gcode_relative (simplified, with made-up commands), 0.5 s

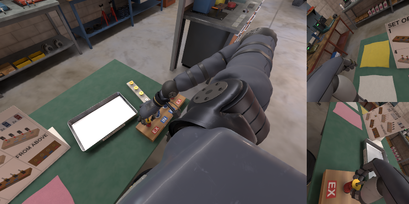R 302 -260 94, 4 -2 -100, 47 88 0, 22, tips 15 27 124, 24 63 125, 6 65 125, -10 43 56, -22 42 51. L 370 560 341, 0 0 -100, -82 -57 0, 96, tips 15 12 123, 21 -106 124, 4 -106 125, -13 -107 122, -28 -104 102. Base. Head -50 55. Camera 97 -55 674, 37 -44 -82, -77 -64 0

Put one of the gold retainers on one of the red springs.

T1 G91 G1 X0.1 Y0.1 Z-6.4 A0.0 B0.0 C0.0 S7.2
T1 M100 (thumb) 0.5 -3.8 0.3
T1 M100 (index) 0.4 1.4 0.1
T1 M100 (middle) -0.9 1.1 0.9
